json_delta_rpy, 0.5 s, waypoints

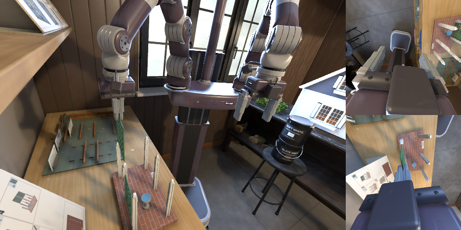R 348 -429 1195, -6 -2 -100, -34 94 0, 2. L 414 0 1243, 0 0 -100, 0 -100 0, 94. Base. Camera 814 -340 1448, -87 17 -46, 14 98 11

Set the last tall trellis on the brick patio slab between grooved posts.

{"right": {"position": {"x": -4.4, "y": -2.7, "z": -142.0}, "rotation": {"roll": 1.1, "pitch": -3.2, "yaw": 0.0}, "grip": 0.00}, "left": {"position": {"x": 0.6, "y": -0.6, "z": -0.2}}, "base": {"forward": 0.2, "left": 0.1, "turn_left": 0.0}}
